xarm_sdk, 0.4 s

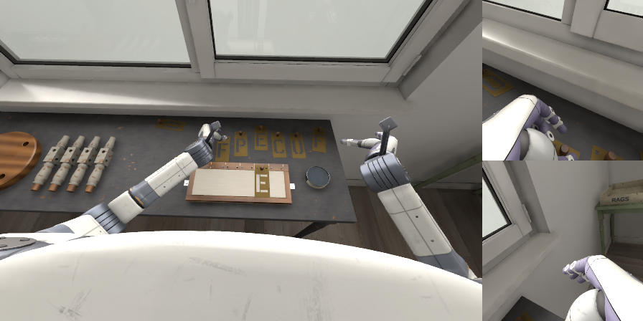R 498 -350 957, 74 20 -64, 26 -97 0, 96, tips 15 -12 123, 21 106 124, 4 106 125, -13 107 122, -28 104 102. L 606 121 805, 50 -53 -68, -73 -68 0, 17, tips 15 -24 124, 15 -69 126, 6 -43 74, -10 -40 66, -22 -39 59. Base. Head 4 60. Camera 116 5 1439, 50 4 -87, 7 -100 0
right.set_servo_cartesian([498.4, -350.2, 957.3, 179.8, -50.2, 15.3])
right.set_gripper_position(850)
right.move_thumb(15.0, -12.1, 123.1)
right.move_index(21.1, 105.7, 124.2)
right.move_middle(4.0, 106.3, 125.3)
right.move_ring(-12.5, 106.7, 121.6)
right.move_little(-28.1, 104.4, 102.2)
left.set_servo_cartesian([605.6, 121.3, 804.9, 179.7, -46.8, -46.7])
left.set_gripper_position(153)
left.move_thumb(14.9, -23.9, 124.4)
left.move_index(15.0, -69.2, 126.0)
left.move_middle(6.1, -43.0, 73.7)
left.move_ring(-9.8, -40.0, 65.8)
left.move_little(-21.6, -39.4, 59.4)
base.move(0.0, 0.0, 0.0)
head.move(4.1, 60.1)

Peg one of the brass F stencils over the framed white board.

right.set_servo_cartesian([498.6, -350.2, 957.1, 179.8, -50.2, 15.3])
right.move_thumb(14.9, -12.0, 123.1)
right.move_ring(-12.6, 106.7, 121.6)
left.set_servo_cartesian([604.6, 121.1, 782.4, 179.7, -46.9, -46.7])
left.set_gripper_position(56)
left.move_thumb(15.0, -30.7, 124.4)
left.move_index(15.1, -60.4, 125.4)
left.move_middle(5.8, -43.5, 73.7)
left.move_ring(-9.9, -39.7, 65.2)
left.move_little(-21.4, -39.4, 59.5)
base.move(0.0, 0.1, 0.0)
